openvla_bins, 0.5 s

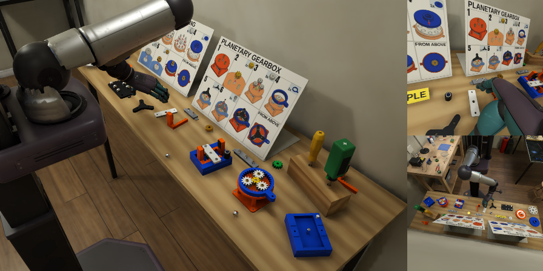R -206 -159 1238, 2 49 87, 100 6 -6, 96, tips 15 -18 120, 21 109 123, 4 111 123, -12 112 118, -28 109 99. Base. Camera 762, 0 -77 -64

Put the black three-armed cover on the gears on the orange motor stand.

116 141 158 131 142 138 255 128 128 128 128 128 128 128 128 128 128 128 128 128 128 128 128 128 128
